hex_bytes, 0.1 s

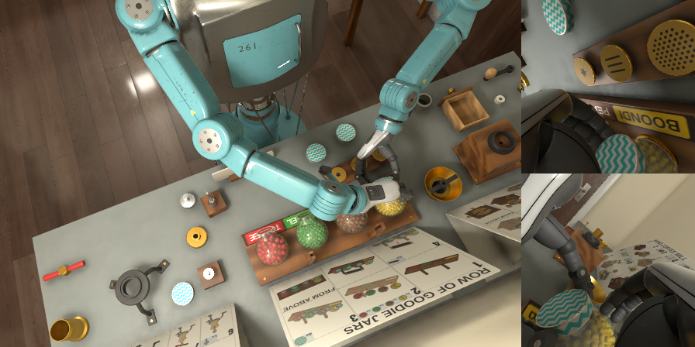R 267 919 269, 38 92 6, 91 -38 16, 46, tips 15 18 124, 21 78 126, 4 80 126. L 263 932 318, 33 46 -82, 87 -49 8, 49, tips 16 -13 124, 21 -77 126, 3 -77 125. Base. Camera 1853, -5 94 35, 100 6 0

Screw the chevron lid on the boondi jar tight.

8008008008008008008CC8008008008008008008008008008077FF7FE8067F5AABA3B800800800800800800800800800800800800
